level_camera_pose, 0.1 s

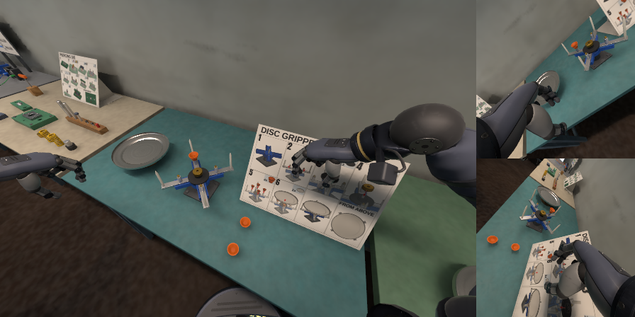R 182 339 259, 0 100 0, -75 0 67, 46, tips 15 16 124, 24 77 126, 6 77 125, -10 40 66, -22 39 59. L -461 373 258, -2 100 7, -45 5 -89, 44, tips 15 -17 125, 24 -76 126, 6 -76 126, -10 -40 66, -22 -39 60. Base. Head -3 46. Camera 585, 0 72 69, 100 0 0
R545585315500600500425500567046t500500500i500500500m500500500r500500500l500500500 L385593314498600507455505411044t500500500i500500500m500500500r500500500l500500500 B500500500 E500500

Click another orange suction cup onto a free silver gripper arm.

R546584315500600500425500567046
